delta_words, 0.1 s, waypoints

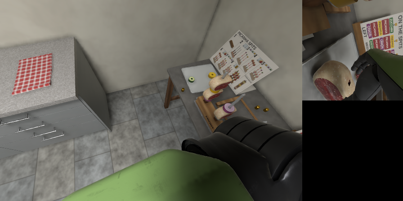R 532 799 29, 26 77 -59, 91 0 41, 71, tips 15 4 125, 21 90 126, 4 89 125, -13 90 121. Base. Camera 894, 0 87 50, 100 0 0

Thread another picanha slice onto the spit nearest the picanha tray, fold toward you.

R left 1 down 24 cw 4 open 1t500499500i500500500m500500500r500500500 B500500501
